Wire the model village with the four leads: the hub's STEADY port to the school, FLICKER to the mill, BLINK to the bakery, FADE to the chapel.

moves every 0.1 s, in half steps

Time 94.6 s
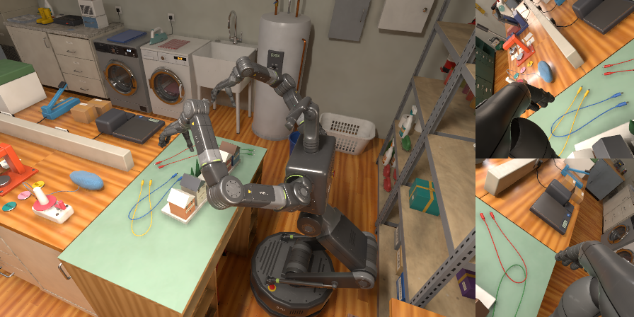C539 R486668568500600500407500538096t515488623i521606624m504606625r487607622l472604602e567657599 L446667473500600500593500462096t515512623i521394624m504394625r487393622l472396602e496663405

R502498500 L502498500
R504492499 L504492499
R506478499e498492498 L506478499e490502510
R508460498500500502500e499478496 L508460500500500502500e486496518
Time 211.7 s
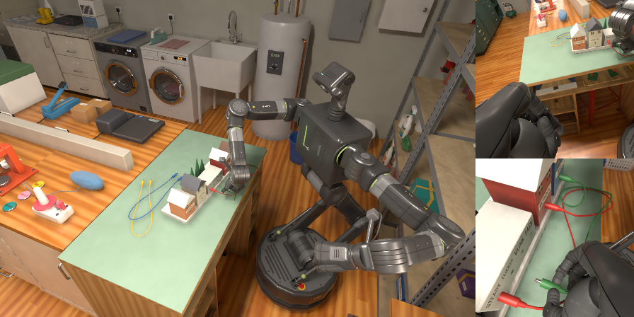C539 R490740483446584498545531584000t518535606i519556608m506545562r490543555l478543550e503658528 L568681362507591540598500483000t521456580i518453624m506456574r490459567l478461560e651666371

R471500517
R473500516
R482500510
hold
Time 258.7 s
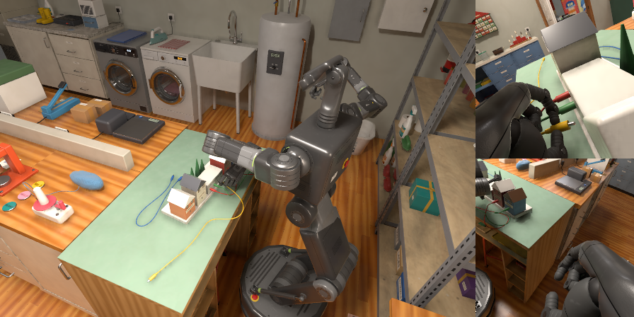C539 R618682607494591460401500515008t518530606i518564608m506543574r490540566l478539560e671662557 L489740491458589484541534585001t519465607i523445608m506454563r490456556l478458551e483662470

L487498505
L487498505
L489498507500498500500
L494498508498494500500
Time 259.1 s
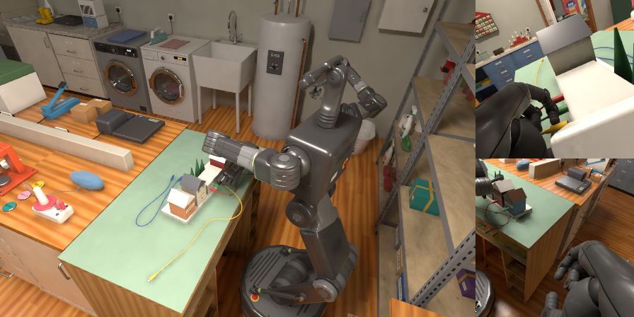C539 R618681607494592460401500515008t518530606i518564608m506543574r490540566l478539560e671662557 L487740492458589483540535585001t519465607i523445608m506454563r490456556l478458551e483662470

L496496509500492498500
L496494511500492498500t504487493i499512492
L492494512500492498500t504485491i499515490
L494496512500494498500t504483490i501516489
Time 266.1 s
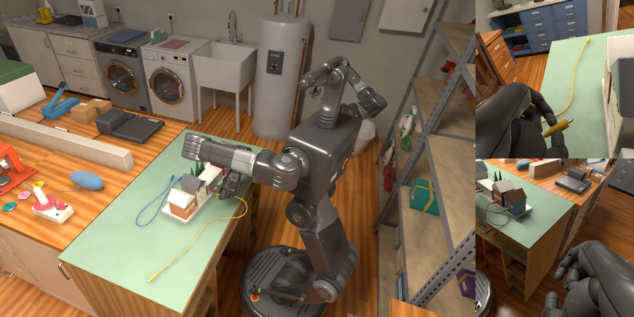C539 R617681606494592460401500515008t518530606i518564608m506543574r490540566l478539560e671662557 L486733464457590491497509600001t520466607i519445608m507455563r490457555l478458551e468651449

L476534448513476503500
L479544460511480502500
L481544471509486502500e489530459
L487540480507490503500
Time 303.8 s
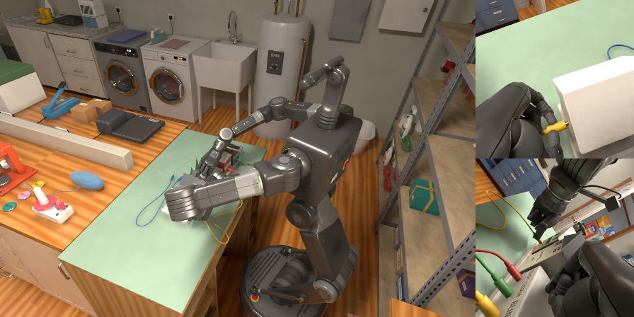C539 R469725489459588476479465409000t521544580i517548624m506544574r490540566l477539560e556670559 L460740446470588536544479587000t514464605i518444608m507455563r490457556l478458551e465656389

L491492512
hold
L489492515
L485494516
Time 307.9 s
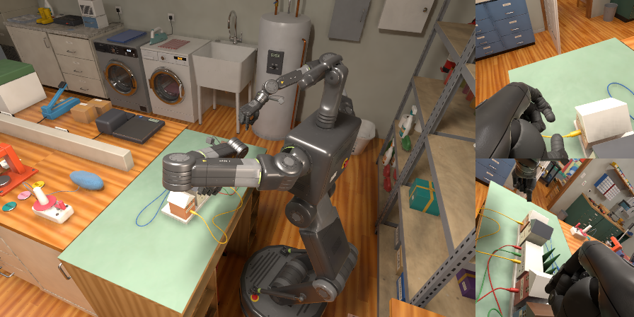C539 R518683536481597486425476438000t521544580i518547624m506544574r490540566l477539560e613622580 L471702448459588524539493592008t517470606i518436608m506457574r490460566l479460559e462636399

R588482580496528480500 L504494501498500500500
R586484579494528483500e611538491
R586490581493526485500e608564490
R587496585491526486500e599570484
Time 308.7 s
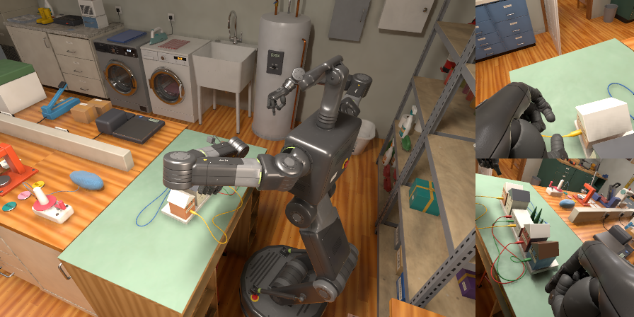C539 R554681569492597475404486476000t521544580i518548625m506544574r490540566l477539560e654643572 L472702448459588524539493592008t517470606i518436608m506457574r490460566l478461560e462636401

R587498587487528487500
R587500587487528487500
R587500587487528487500
R587500585487528487500
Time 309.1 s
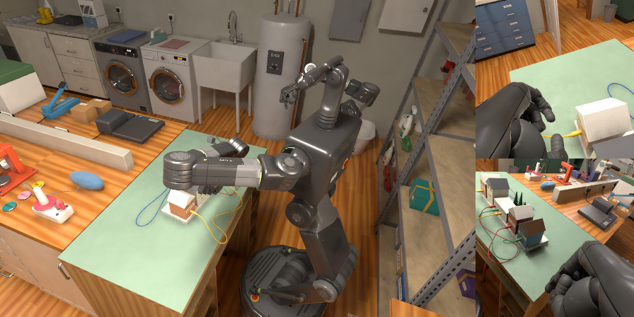C539 R572681585494594467400492496000t521544580i518548625m506544574r490540566l477539560e663652566 L472701448459588524539493592008t517470606i518436608m506457574r490460566l478461560e462636401

R585500583487526489500
R579498576487524489500
R561498560491518490500
R542498542494514493500
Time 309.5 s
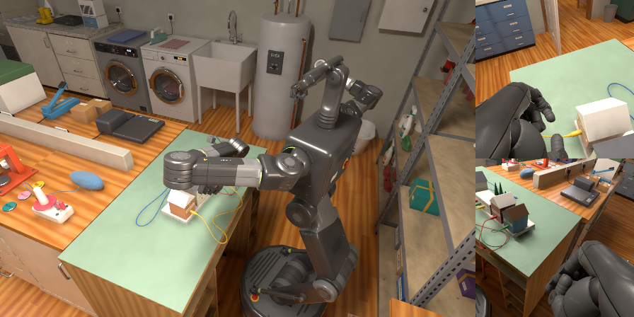C539 R587681599494591460401498512000t521544580i518548625m506544574r490540566l477539560e666654563 L472701448459588524539493592008t517470606i518436608m506457574r490460566l478461560e462636401

R522498524497508495500
hold
R500498502
hold
hold
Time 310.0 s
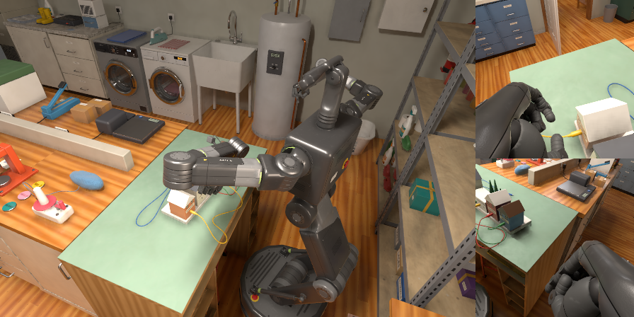C539 R589681601494591459401500515000t521544580i518548625m506544574r490540566l477539560e666654564 L472701448459588524539493592008t517470606i518436608m506457574r490460566l478461560e462636400

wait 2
R495498497 L495500497
R495498495 L493502497
R495498495
hold
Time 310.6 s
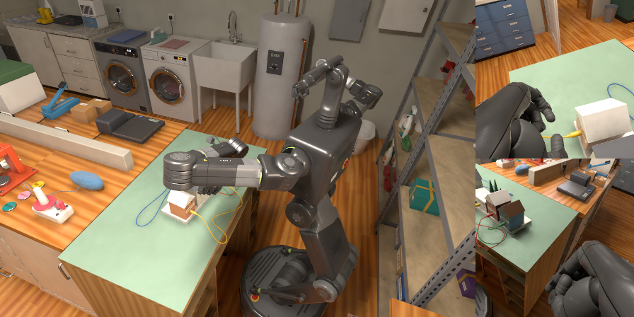C539 R589681601494591459401500515000t521544580i518548625m506544574r490540566l477539560e666654564 L471702448459588524539493592008t517470606i518436608m506457574r490460566l478461560e462636400

hold
L491494506500506500500t500501500i500498500e502484500
Re498508500 L481490517500512500500t500502500e504468501
L463484537500526500500e507468494
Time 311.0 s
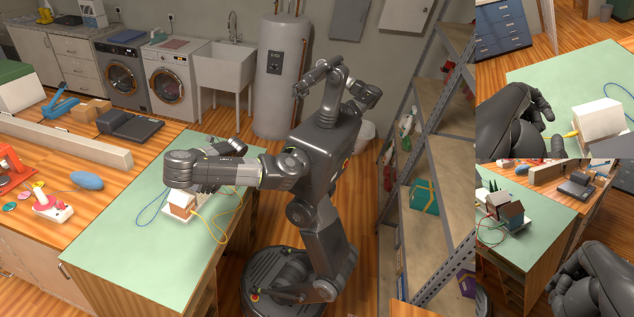C539 R589681601494591459401500515000t521544580i518548625m506544574r490540566l477539560e665654564 L470701450460588525543493590010t517471606i518435608m506457574r490460566l478461560e463633400

L448484553502538500500e509478484
L435486566502552500500e509490469
L427490574502560500500e508502461
L423494577502566500500
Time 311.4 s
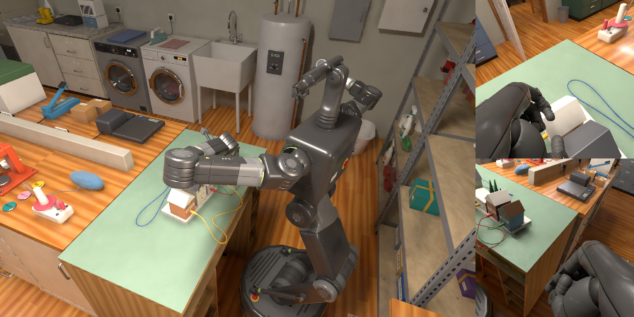C539 R589681601494591459401500515000t521544580i518548625m506544574r490540566l477539560e665655564 L458698463471588537570492571011t517472606i518434608m506457574r490460566l478461560e464631395

L424496579502568500500
L422498579502570500500
L424500579502570498500
L423498577502570498500
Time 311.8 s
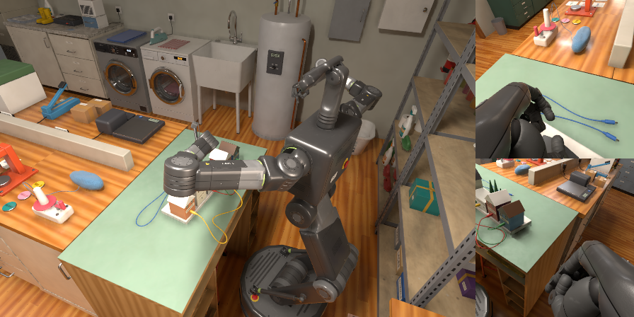C539 R588681601494591459401500515000t521544580i518548625m506544574r490540566l477539560e665655564 L444698480493588546594491531011t517472606i518434608m506457574r490460566l478461560e465633390

L427500576502568500500e495500515
L431504575502564500500e491496533
L436512570502560500500e488500546
L444528560502550500500
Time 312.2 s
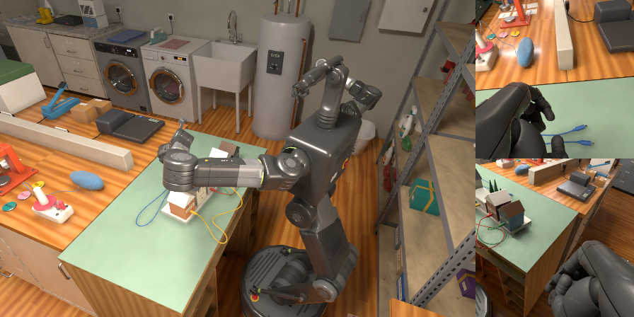C539 R588681601494591459401500515000t521544580i518548625m506544574r490540566l477539560e665655564 L431699496515588544599489487011t517472606i518434608m506457574r490460566l478461560e464632396

L455546547502536500500
L469570534502522500500
L477586524502514500500
L482596519502510500500
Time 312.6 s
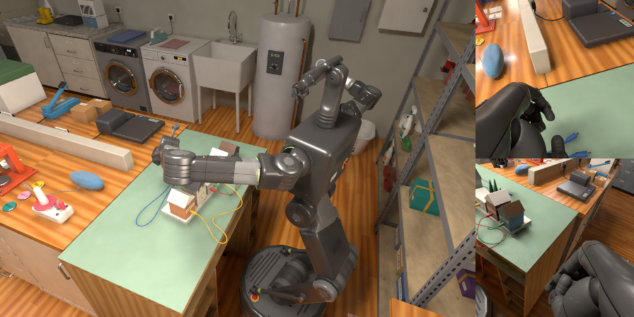C539 R588681601494591459401500515000t521544580i518548625m506544574r490540566l477539560e665655564 L424712504524588541594489468011t517472606i518434608m506457574r490460566l478461560e461639407

L483596516502510500500e492552547
L485588516502508500500e496546546
L487576513500506500500
L490556509500504500500
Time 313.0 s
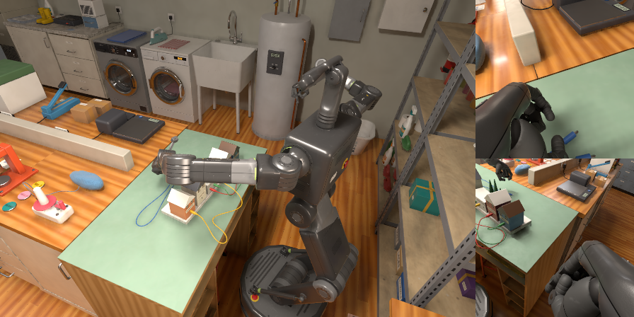C539 R588681601494591459401500515000t521544580i518548625m506544574r490540566l477539560e665655564 L421730507527588539592489462011t517472606i518434608m506457574r490460566l478461560e460648416

L493534504
L496514501502500502500
hold
hold
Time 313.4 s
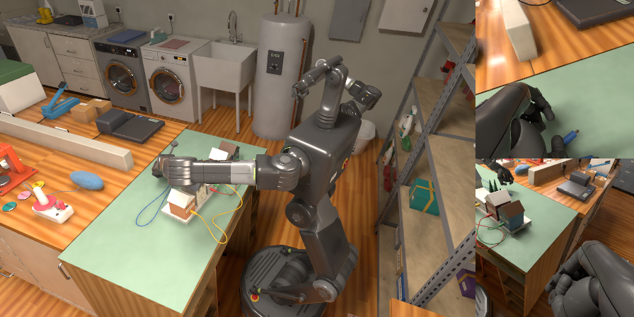C539 R588681601494591459401500515000t521544580i518548625m506544574r490540566l477539560e665655564 L420735508527588540591490461011t517472606i518434608m506457574r490460566l478461560e460652418

L500498498500500500500
hold
hold
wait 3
L501498496
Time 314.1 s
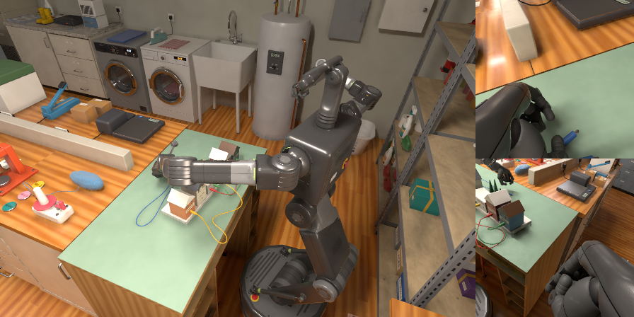C539 R588681601494591459401500515000t521544580i518548625m506544574r490540566l477539560e665655564 L420735508527588539591490461011t517472606i518434608m506457574r490460566l478461560e460652418

hold
hold
hold
L502508502
L505520505
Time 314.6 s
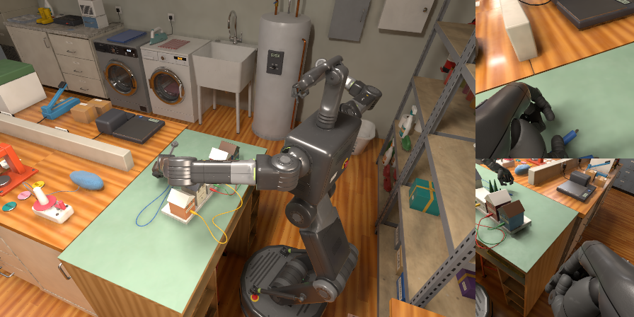C539 R588681601494591459401500515000t521544580i518548625m506544574r490540566l477539560e665655564 L420735508527588540591490461011t517472606i518434608m506457574r490460566l478461560e460652418

L508536508500502500500
L509544510
L509544510
L506540509
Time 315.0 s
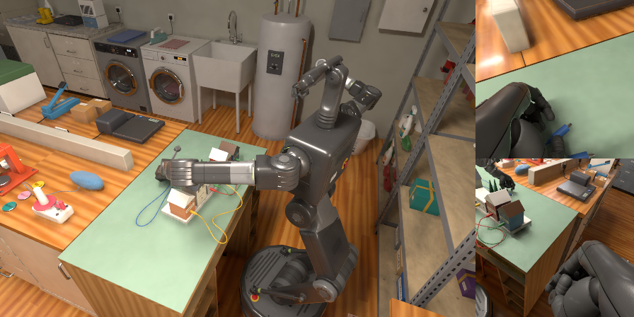C539 R588681601494591459401500515000t521544580i518548625m506544574r490540566l477539560e665655564 L422744511527588539591490460011t517472606i518434608m506457574r490460566l478461560e461657422

L503532503e505532511
L500524500e505530503
L493516495500498502500
L491508498500496502500
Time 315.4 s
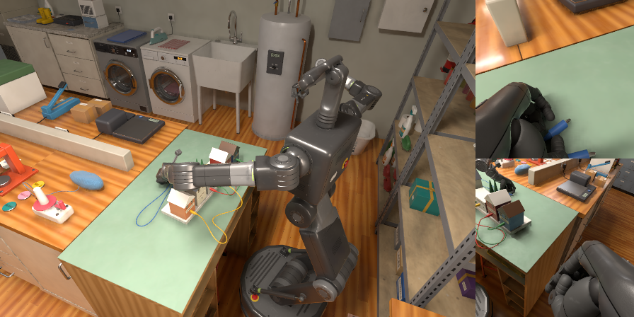C539 R588681601494591459401500515000t521544580i518548625m506544574r490540566l477539560e665655564 L422749511526588539591490461011t517472606i518434608m506457574r490460566l478461560e462663424

L485502499501490504500
L484500500501486504500
L482500500501484506500
L481500498501482506500
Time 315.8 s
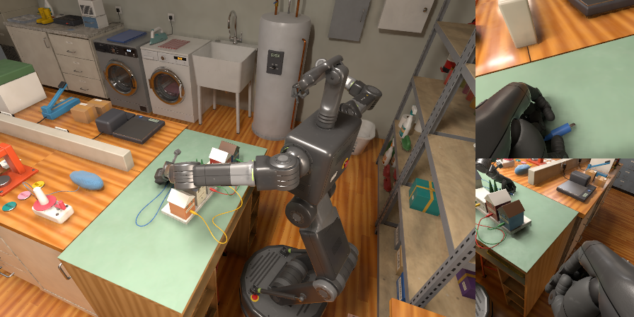C539 R588681601494591459401500515000t521544580i518548625m506544574r490540566l477539560e665655564 L418750512520589542595493470011t517472606i518434608m506457574r490460566l478461560e462663425

L481502498503482505500
L481500498503480505500
L484502500501480506500
L485500499502480508500
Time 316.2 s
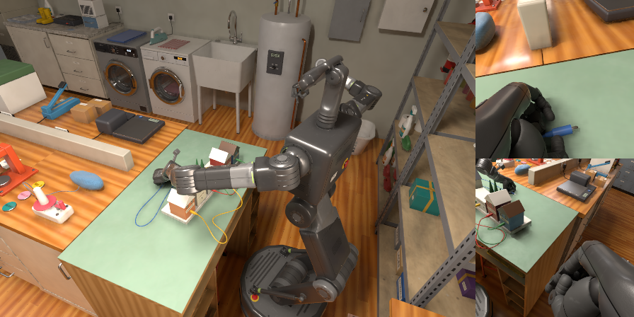C539 R588681601494591459401500515000t521544580i518548625m506544574r490540566l477539560e665655564 L414750512510589545598497483011t517472606i518435608m506457574r490460566l478461560e463668424

L487500499501484506500
L489500498503488503500
hold
L500500498500498502500
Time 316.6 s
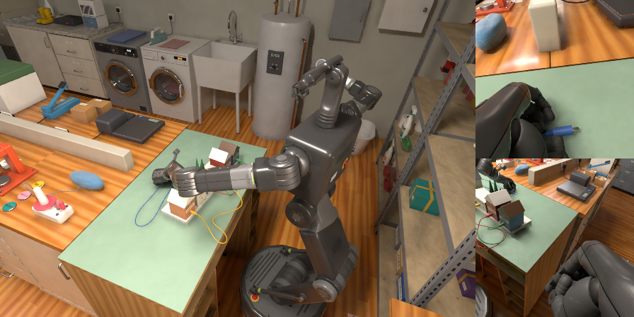C539 R588681601494591459401500515000t521544580i518548625m506544574r490540566l477539560e665655564 L412750512505588547599500490011t517472606i518434608m506457574r490460566l478461560e464670424

hold
hold
hold
hold
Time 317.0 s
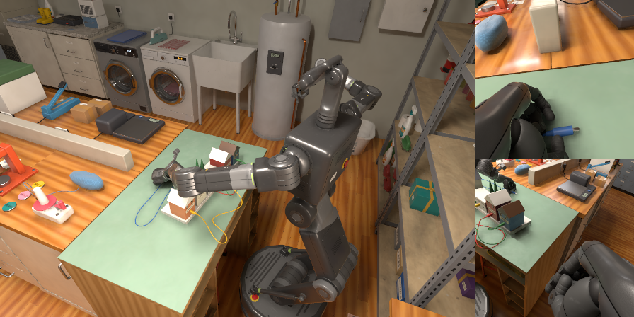C539 R588681601494591459401500515000t521544580i518548625m506544574r490540566l477539560e665655564 L412750512504588547600501490011t517472606i518434608m506457574r490460566l478461560e464670424

Lt500498500i500502500
Lt500495500i500505500
hold
Li501505500
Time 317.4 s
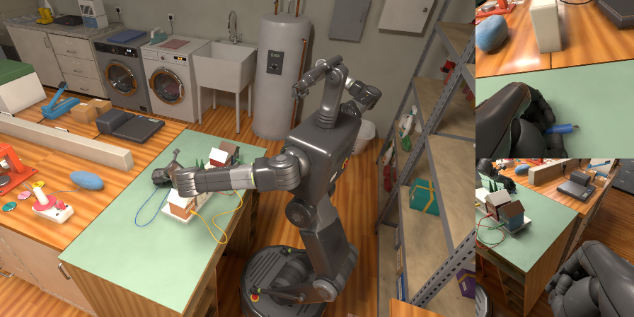C539 R588681601494591459401500515000t521544580i518548625m506544574r490540566l477539560e665655564 L412750512504588547600501490005t517468607i518439608m506457574r490460566l478461560e464670424

Lt500498500i501505500
Li501505500
Lt500498500i500505500
Lt500501499i500501499
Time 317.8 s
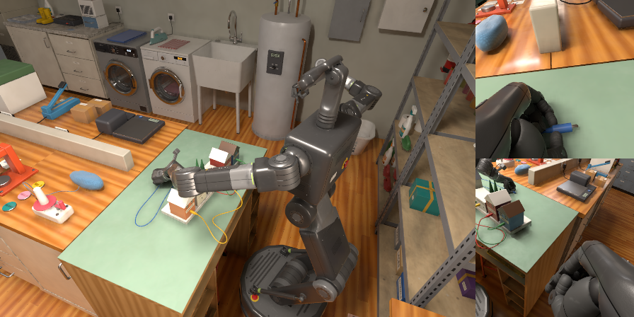C539 R588681601494591459401500515000t521544580i518548625m506544574r490540566l477539560e665655564 L412750512504588547600501490001t517466607i518443609m506457574r490460566l478461560e464670424

Lt501497498i501504497m500500498r500499499l501499498
Lt501492496i502508495m500500497r500500497
Lt501490495i501509495m500500497l501499497
Li501508495m500500497r500500497
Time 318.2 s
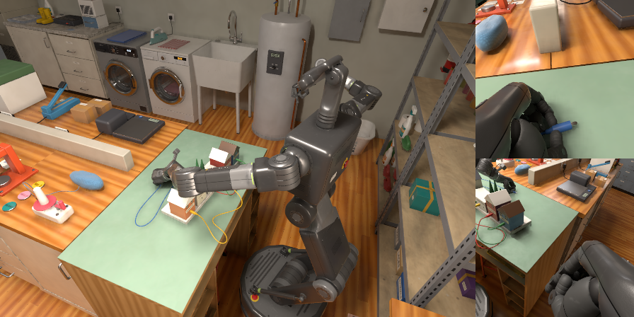C539 R588681601494591459401500515000t521544580i518548625m506544574r490540566l477539560e665655564 L412750512504588547600501490000t518466606i519444607m506457571r490460563l479460557e464670424

Lt501490495i502509495m500500497r500500497l501500498
Lt500494498i501506498m500500497r500500497l500500498
Lt500496498i501505498m500500497r500500497l500500498
Lm500500497r500500497l500500498
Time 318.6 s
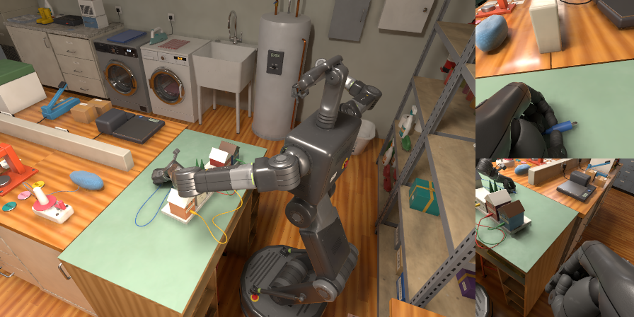C539 R588681601494591459401500515000t521544580i518548625m506544574r490540566l477539560e665655564 L412750512504588547600501490000t518465606i519444608m506457568r490460560l479460555e464670424

Lm500500497r500499497l500499498
hold
Lm500499498r500499498l500499498
hold
L506498499
L506492499m500499499r500499499l500499499
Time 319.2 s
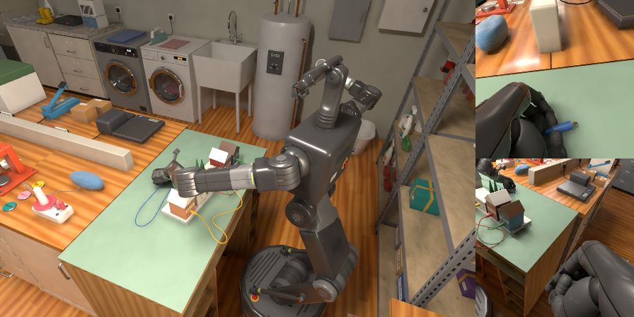C539 R588681601494591459401500515000t521544580i518548625m506544574r490540566l477539560e665655564 L412750512504588547600501490001t518466606i519444608m506456564r490459557l478459552e464670424

L506482499
L502470498
L499462496r499498500
L500466498
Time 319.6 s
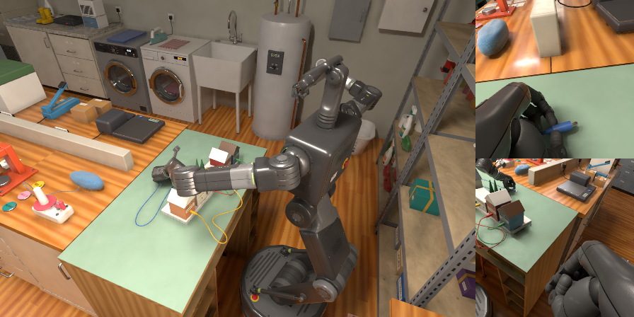C539 R589681601494591459401500515000t521544580i518548625m506544574r490540566l477539560e665655564 L413745512504588547599501490001t518466606i519444608m506455563r490458556l478458551e463667423

L499474496
L500484498
L500492498
hold
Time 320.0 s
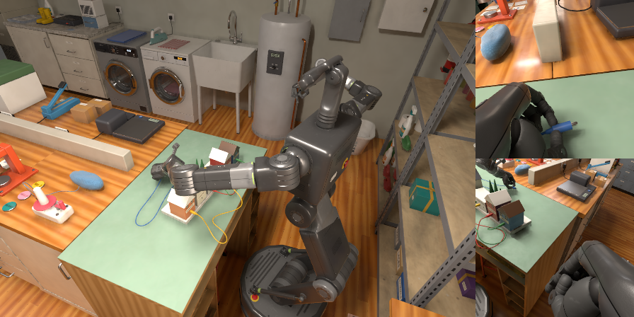C539 R588681601494591459401500515000t521544580i518548625m506544574r490540566l477539560e665655564 L412742512504588547599500490001t518466606i519444608m506455563r490457556l478458551e462665422

hold
L502506498
L500516498
L500528498
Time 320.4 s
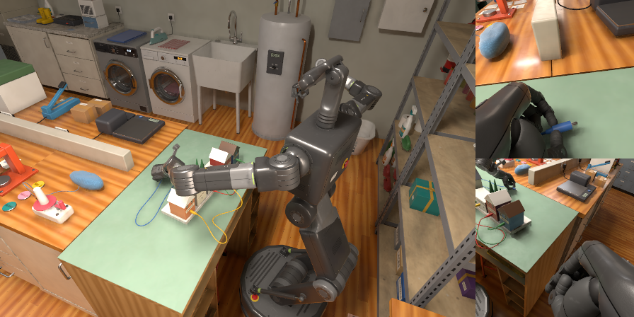C539 R588681601494591459401500515000t521544580i518548625m506544574r490540566l477539560e665655564 L412743512505588547599500490001t518466606i519444608m506455563r490457556l478458551e462666422

L500532498
L501530496
L500522498
L500512498
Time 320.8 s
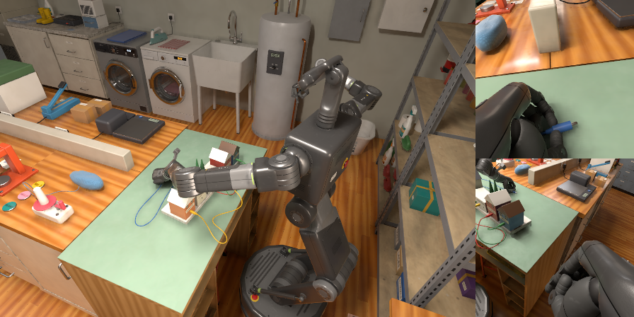C539 R588681601494591459401500515000t521544580i518548625m506544574r490540566l477539560e665655564 L412750512505588547599500490001t518466606i519444608m506455563r490457556l478458551e464670424

hold
hold
Lt499496498i500504498
L503500497t500499499i500501499
Lt500501500i500499500
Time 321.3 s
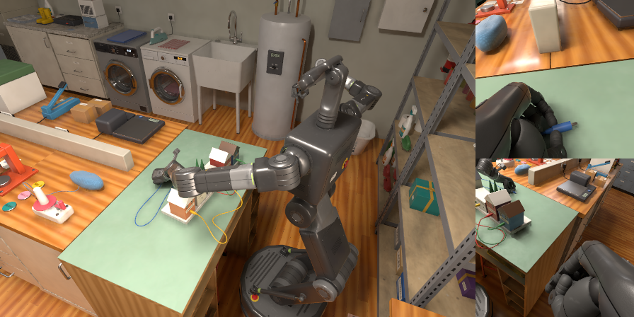C539 R588681601494591459401500515000t521544580i518548625m506544574r490540566l477539560e665655564 L412750513504588547599501490001t518466606i519444608m506455563r490457556l478458551e464670424

Lt500502500i500499500
Lt500503500i500498500
Lt500503501i500498500
Lt500505500i499493500m500501502r500501501l500501501
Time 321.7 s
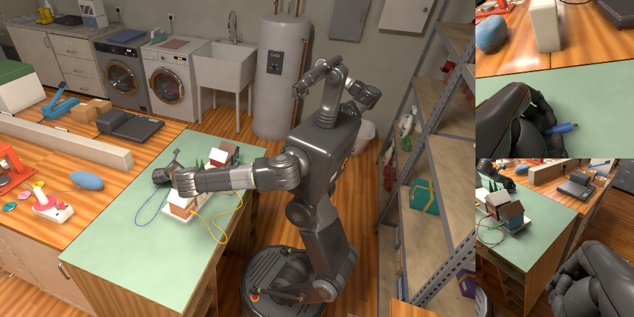C539 R588681601494591459401500515000t521544580i518548625m506544574r490540566l477539560e665655564 L412750513504588547599501490006t518469607i519441608m506455563r490457556l478458551e464670424

Li499493500m500501505r500500503l500500503
Lt500502500m500502507r500501504l500501504
Lm500501507r501503504l501502505
Lm500500506r500502505
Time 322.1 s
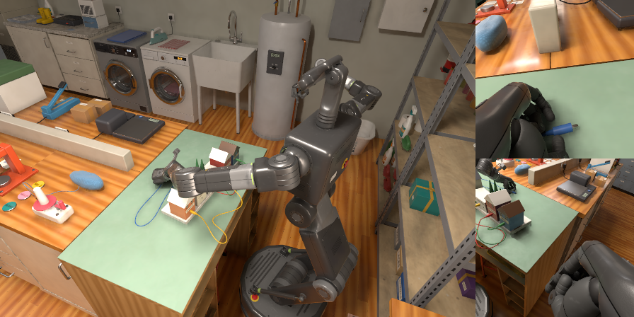C539 R588681601494591459401500515000t521544580i518548625m506544574r490540566l477539560e665655564 L412750513504588547599501490011t518472607i518435608m506457571r490459561l478460556e464670424

Lr500500503
Lr500499503l500500502
Lr500500502
Lr500501502
L503500497l501500501
L504500499
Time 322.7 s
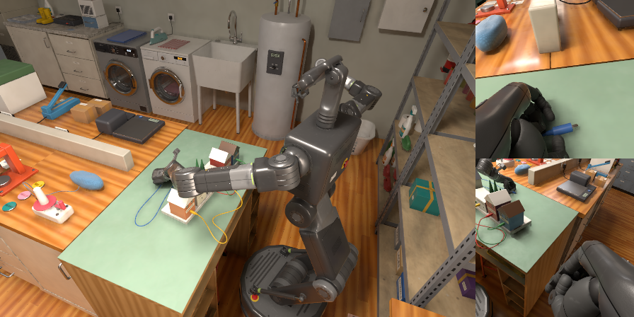C539 R588681601494591459401500515000t521544580i518548625m506544574r490540566l477539560e665655564 L412750513504588547599501490012t518472607i518435608m506456574r490460565l478460559e464670424

L505498503r500500501
L505496505l500501501
L506494507
L504492507
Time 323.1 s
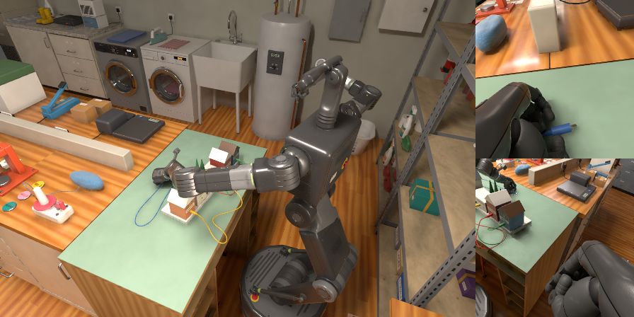C539 R588681601494591459401500515000t521544580i518548625m506544574r490540566l477539560e665655564 L412749513505588547599500490012t518472607i518435608m506456574r490460566l478461560e464670425

hold
hold
L499498496
hold
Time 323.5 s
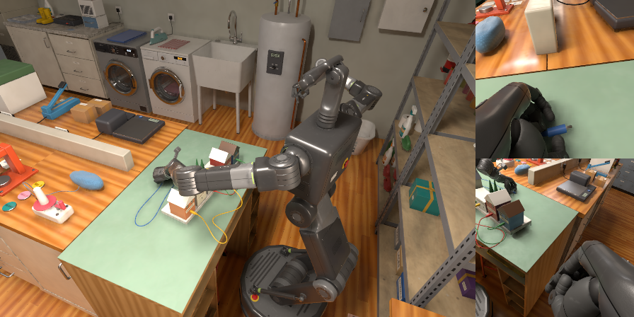C539 R589681601494591459401500515000t521544580i518548625m506544574r490540566l477539560e665655564 L413749514505588547599500489012t518472607i518435608m506456574r490460566l478461560e464670425

hold
L499504494500504500500
L499508494500508500500
L496512491500512498500
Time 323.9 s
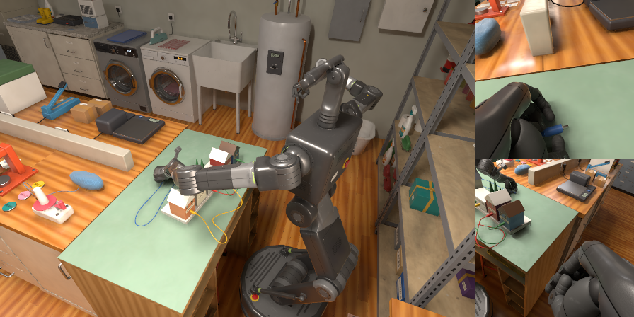C539 R589681601494591459401500515000t521544580i518548625m506544574r490540566l477539560e665655564 L414748516506588547599501485012t518472607i518435608m506456574r490460566l478461560e464670426

L493514487498512498500
hold
hold
L482510484
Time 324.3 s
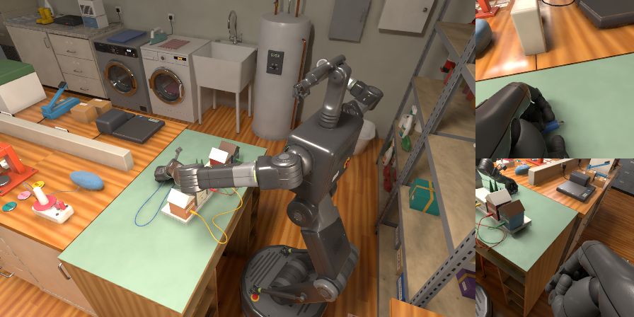C539 R590681601494591459401500515000t521544580i518548625m506544574r490540566l477539560e666655564 L415749516509588546598500480012t518472607i518435608m506456574r490460566l478461560e464670426

hold
hold
R498498500 Lt499495500i500505500
hold
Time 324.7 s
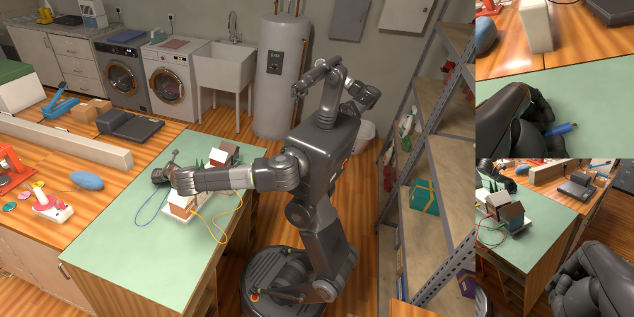C539 R587681600494591459401501515000t521544580i518548625m506544574r490540566l477539560e665655564 L412750513509588546598500482008t518470607i518437608m507456574r490460566l478461560e463669425

Li500505500
Lt500497500i501505500
Li501505500
Lt500499500i501505500
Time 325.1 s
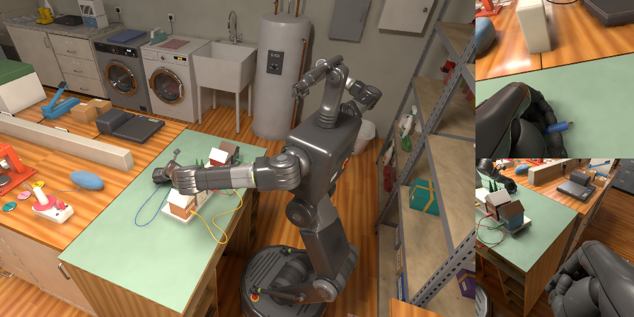C539 R588681601494591459401500515000t521544580i518548625m506544574r490540566l477539560e665655564 L413750514509588546598500481002t518466606i519443608m507456574r490460566l478461560e464670426

Lt500501499i500502499
Lt500496497i500505496m500500498r500500497l501499498
Lt501491495i502508494m500500497
Lt501490495i502508495m500500497r500500497l501500497
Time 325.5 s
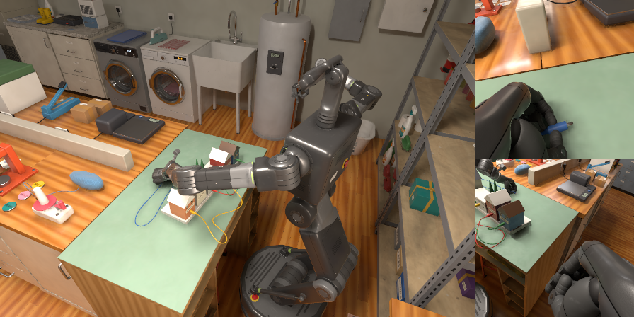C539 R588681601494591459401500515000t521544580i518548625m506544574r490540566l477539560e665655564 L413750514509589546598500481000t518466605i519444607m507456571r490460564l479460558e464670426

Lt500493497i501507497m500500497r500500497l501500497
Lt500496499i500504499m500500497r500500497
Lm500500497r500500497l500500498
Lm500500497r500500497l500500498
